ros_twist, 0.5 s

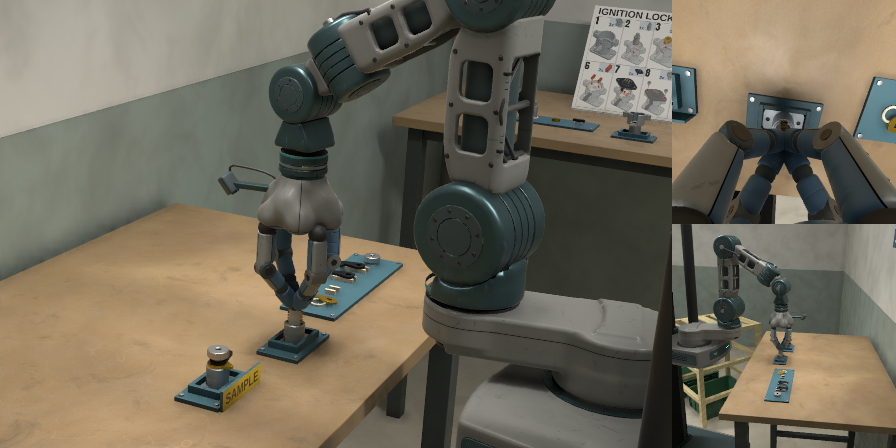R 462 68 71, 0 0 -100, -40 -92 0, 0, tips 0 -8 156, 8 0 157, 0 9 157, -9 0 157. Camera -353 1112 594, 56 -77 -31, -80 -60 6

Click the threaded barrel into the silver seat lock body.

twist: {linear: {x: 0.002, y: 0.002, z: -0.009}, angular: {x: 0.00, y: 0.00, z: 0.00}}
gripper: {position: 0.000}
thumb: {thumb_x: 0.000, thumb_y: 0.000, thumb_z: 0.000}
index: {index_x: 0.000, index_y: 0.000, index_z: 0.000}
middle: {middle_x: 0.000, middle_y: 0.000, middle_z: 0.000}
ring: {ring_x: 0.000, ring_y: 0.000, ring_z: 0.000}
